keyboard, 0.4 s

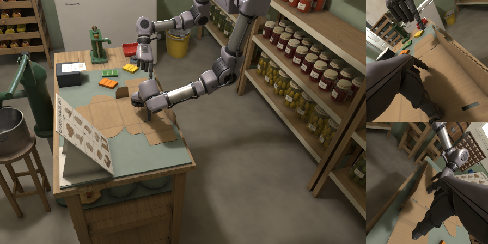R -132 817 1300, -10 99 -6, 25 -3 -97, 72, tips 15 -13 123, 26 105 125, 5 43 74, -11 40 66, -27 37 59. L -127 902 1102, -1 100 1, 43 2 -90, 72, tips 15 14 122, 26 -103 125, 5 -43 75, -11 -40 66, -27 -38 60. Base. Camera 1726, 4 66 75, 100 -6 0

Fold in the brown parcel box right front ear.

R> d27 f3 w47 i4 q2 j2 L> x15
